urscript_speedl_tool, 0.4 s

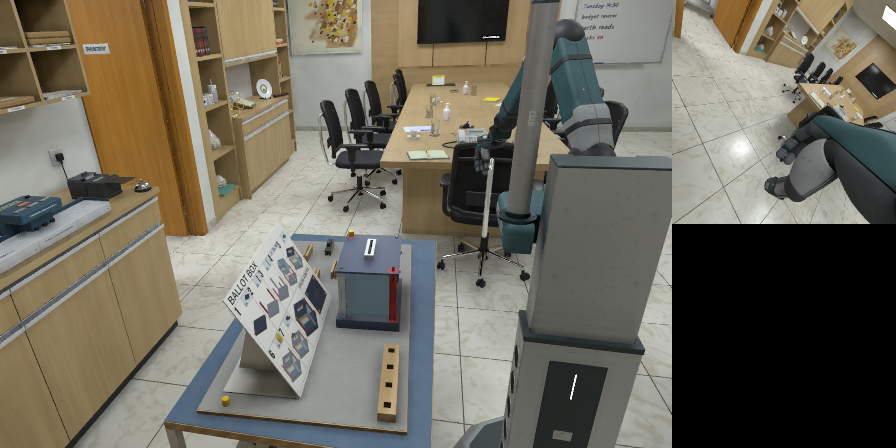R 529 528 1618, 0 100 -1, -14 1 99, 31, tips 15 24 125, 21 70 126, 5 70 125. Base. Camera 807, -2 41 91, 100 4 0

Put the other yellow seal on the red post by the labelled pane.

speedl(in_tool([0.000, 0.000, 0.000, 0.00, 0.00, 0.00]), a=5)
rq_move(173)
set_thumb([0.000, 0.000, 0.000])
set_index([0.000, 0.000, 0.000])
set_middle([0.000, 0.000, 0.000])
set_base([-0.201, 0.000, 0.006])
